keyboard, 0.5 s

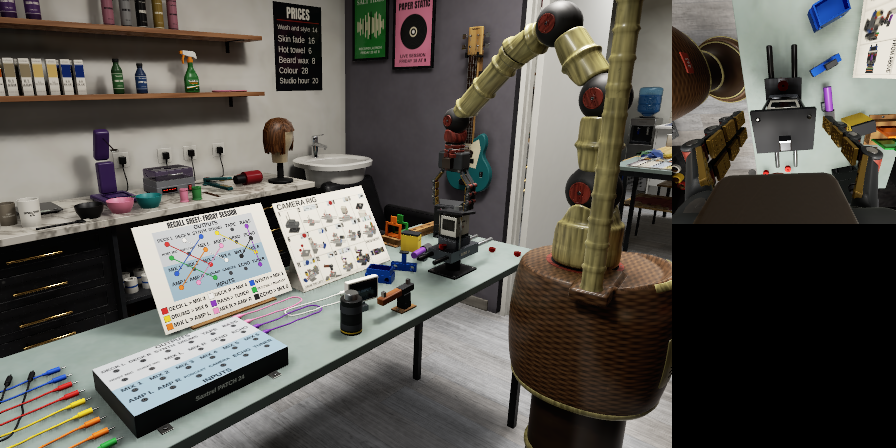R 383 386 1606, 0 100 0, -70 0 72, 114. Base. Camera 629, 0 27 96, 100 1 0

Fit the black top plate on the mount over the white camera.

> a1 r5 x22
